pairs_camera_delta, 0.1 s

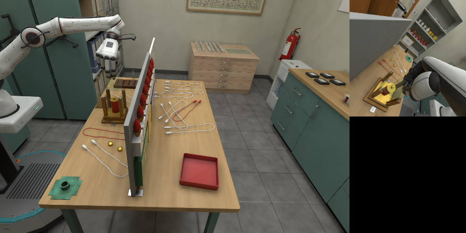R -359 -236 1156, -16 85 50, -1 50 -86, 0, tips 22 56 176, 34 76 178, 10 77 177, -15 61 79, -31 60 72. Base. Camera 753, 6 -82 -57

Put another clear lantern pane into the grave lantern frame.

position x=+1 y=+0 z=+3 rotation rx=+0.4 ry=-0.3 rz=-0.4 thumb thumb_x=+0 thumb_y=+14 thumb_z=-5 index index_x=-2 index_y=-6 index_z=-2 middle middle_x=-1 middle_y=-8 middle_z=-4 ring ring_x=+0 ring_y=+0 ring_z=+0 little little_x=+1 little_y=+0 little_z=+0 | base forward=+0 left=+0 turn_left=+0.0
